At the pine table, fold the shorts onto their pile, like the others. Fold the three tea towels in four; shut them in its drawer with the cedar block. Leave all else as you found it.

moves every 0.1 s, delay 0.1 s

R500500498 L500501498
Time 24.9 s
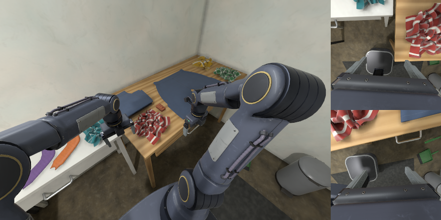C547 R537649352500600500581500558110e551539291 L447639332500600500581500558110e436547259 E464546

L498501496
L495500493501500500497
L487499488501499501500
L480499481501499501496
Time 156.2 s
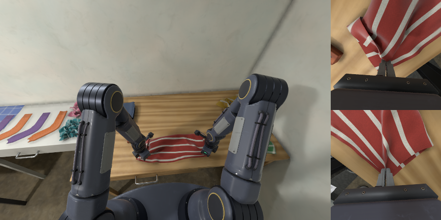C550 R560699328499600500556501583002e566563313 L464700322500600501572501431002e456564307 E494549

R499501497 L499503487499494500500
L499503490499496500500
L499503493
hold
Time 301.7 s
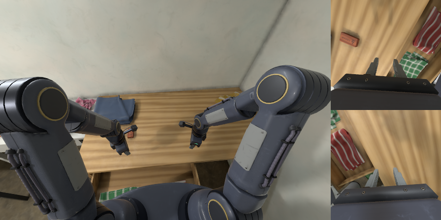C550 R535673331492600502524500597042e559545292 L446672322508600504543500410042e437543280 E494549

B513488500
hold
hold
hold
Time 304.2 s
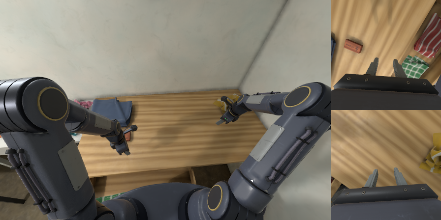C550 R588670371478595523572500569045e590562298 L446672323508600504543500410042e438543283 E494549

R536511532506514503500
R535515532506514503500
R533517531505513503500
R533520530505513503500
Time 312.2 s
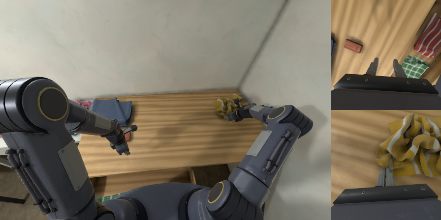C550 R609694392480588544591500541002e602588308 L446672322508600504543500410042e438543283 E494549

R471500482497499499500
R471500482497500499500
R471501482497500499500
R471501482497500499500
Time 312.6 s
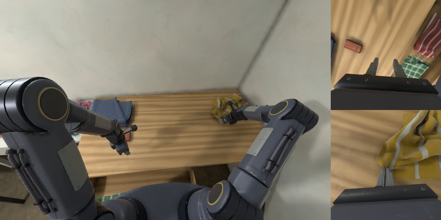C550 R597694385481590540591500542002e597581308 L446672323508600504543500410042e438543283 E494549

R471501482497499499500
R471500482498499499500
R471500482498499499500
R471500482497500498500
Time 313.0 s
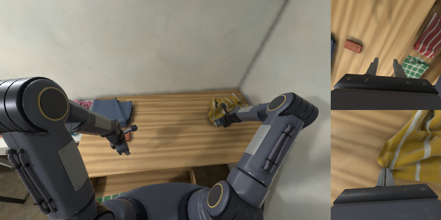C550 R585694379482591537590500543002e592575309 L446672323508600504543500410042e439543283 E494549

R471501482497500498500
R471501482497500499500
R472501481497500499500
R471500482
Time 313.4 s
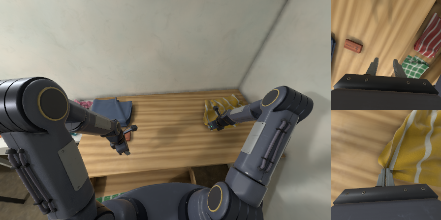C550 R574694372484593533590500543002e584570311 L446672323508600504543500410042e439543283 E494549

R471501482498499499500
R472501481498499499500
R472501481497500499500
R472500481
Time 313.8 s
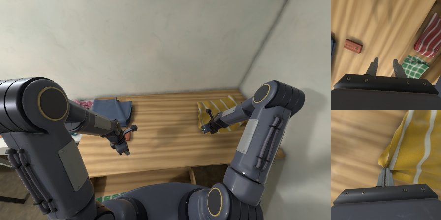C550 R562694365486594530590500543002e576567312 L446672323508600504543500410042e439543283 E494549

R472500481498500499500
R472501481498500499500
R472501481498500499500
R472501481498500499500
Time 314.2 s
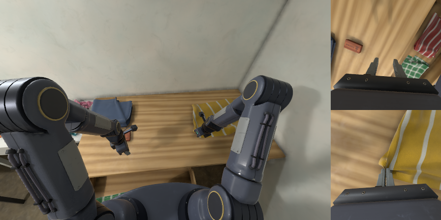C550 R551694358487595528590500543002e566564314 L446672323508600504543500410042e439543283 E494549

R472501481498500499500
R472501481
R472501480498499499500
R473500480
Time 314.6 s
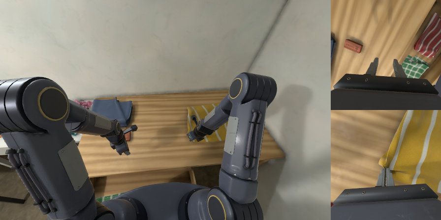C550 R540694351488596526590500543002e555562315 L446672323508600504543500410042e439543283 E494549

R472500480498500499500
R473501480
R473501480498500499500
R473501480498500499500
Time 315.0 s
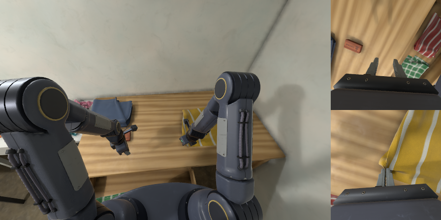C550 R530694344489597523590500543002e546560314 L446672323508600504543500410042e439543283 E494549

R473501481498500499500
R473501481498500500500
R475501481498500500500
R479500484
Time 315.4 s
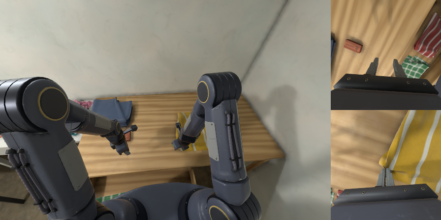C550 R517694336491597520590500543002e530559311 L446672323508600504543500410042e439543283 E494549

R486501489499499500500
R491501493
R496501496499500500500
hold
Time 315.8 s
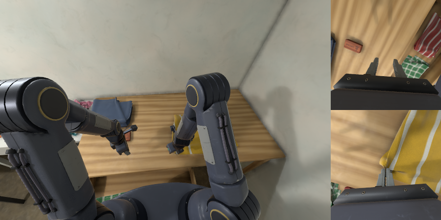C550 R512694332491598519590500543002e525559310 L446672323508600504543500410042e439543283 E494549

hold
hold
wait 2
R502501499
hold
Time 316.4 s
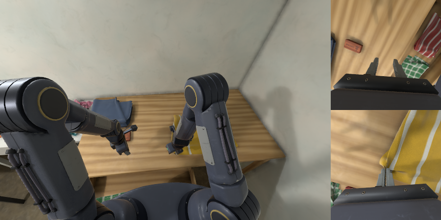C550 R512694332491598518590500543002e525559310 L446672323508600504543500410042e439543283 E494549

hold
hold
R499502497500503500500
R497503494500505499500
R494505492499509499500
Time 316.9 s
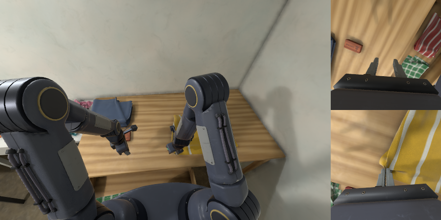C550 R512694332491598519591500542002e525559310 L446672323508600504543500410042e439543283 E494549

R492507490498511499500
R492509491498512500500
R493510493498511500500
R495509495498509500500
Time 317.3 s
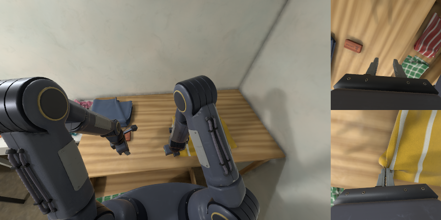C550 R509697329495598517596500529002e517561308 L446672323508600504543500410042e439543283 E494549

R497507496498507499500
R497506496498506499500
R496507496498505500515
R496507497498503500507
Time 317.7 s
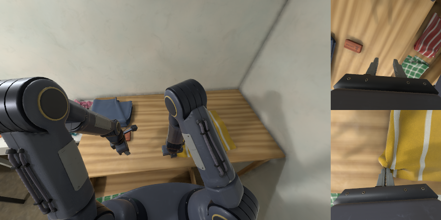C550 R507699328498599515599499516002e510563306 L446672323508600504543500410042e439543283 E494549

R496506497499501500512
R495505498
R495505498499500501518
R497503499
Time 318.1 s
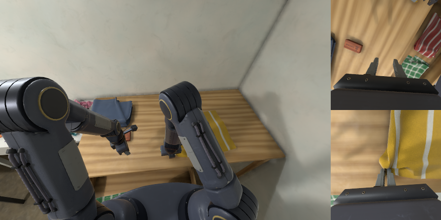C550 R505700327499599514599499515017e508564305 L446672323508600504543500410042e439543283 E494549

R496503499500500500508
R495503499500499500500
R496503499500499500509
R496504499
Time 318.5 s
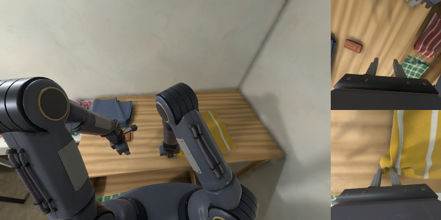C550 R503700327499599514599499514025e506564304 L446672323508600504543500410042e439543283 E494549

R497503498500500500508
R497498498
R499492498e494498492
R500486499501500501500e495493488
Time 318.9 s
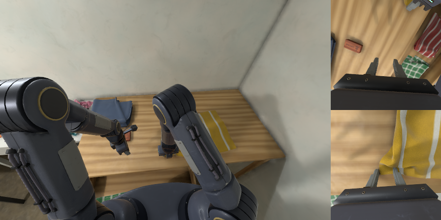C550 R502699327499599513599499515040e504563301 L446672323508600504543500410042e439543283 E494549

R501482499501499501503e495491486
R502479499500496500500e497489484
R505477499499493499500e500488484
R515473499499488499500e511484488
